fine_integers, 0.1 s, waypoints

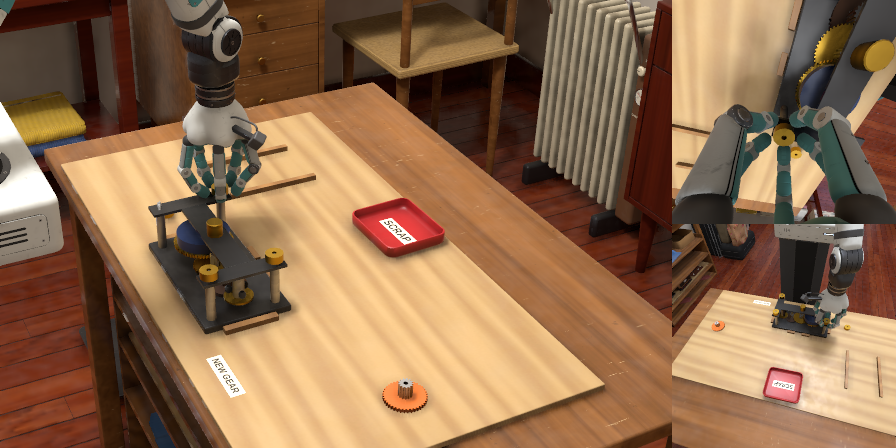R 477 187 868, 0 0 -100, -78 62 0, 34, tips 0 -25 146, 24 -8 147, 14 21 146, -15 20 146, -24 -7 146. Base. Camera -70 -1248 1748, 39 75 -53, 89 -46 1
47719,18656,86776,-13656,28273,-39,3407,0,-2491,14633,2357,-761,14680,1441,2062,14624,-1485,2016,14612,-2357,-741,14634,0,0,0

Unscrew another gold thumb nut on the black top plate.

47685,18664,86678,-687,31416,-64,3408,0,-2499,14660,2349,-753,14700,1433,2067,14622,-1522,2015,14595,-2446,-799,14683,-10,-15,0
